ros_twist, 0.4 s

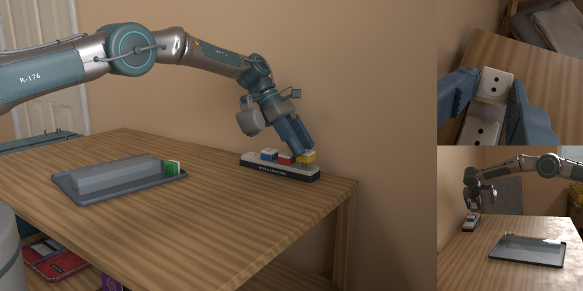R 685 -471 858, -18 -59 -79, -96 27 1, 37. Base. Camera -248 -686 1152, 87 41 -28, 43 -90 -2

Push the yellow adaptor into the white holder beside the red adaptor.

twist: {linear: {x: 0.000, y: 0.001, z: -0.024}, angular: {x: 0.00, y: 0.00, z: 0.00}}
gripper: {position: 0.027}
cmd_vel: {linear: {x: 0.000, y: 0.000}, angular: {z: 0.000}}
